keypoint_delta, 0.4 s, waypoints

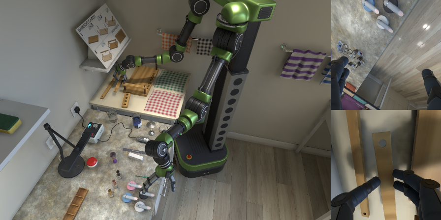R -372 1157 1413, -21 98 5, 96 22 -16, 20, tips 0 -18 144, 12 20 146, -12 20 146. L -26 1019 441, -25 88 -41, 93 33 15, 126, tips 0 75 145, 12 -74 147, -12 -74 147. Base. Camera 1219, 0 73 68, 100 0 0

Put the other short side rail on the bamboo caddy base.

R556434511497496512465494508t500515494i500488496m500487495 L500500500 B500500500
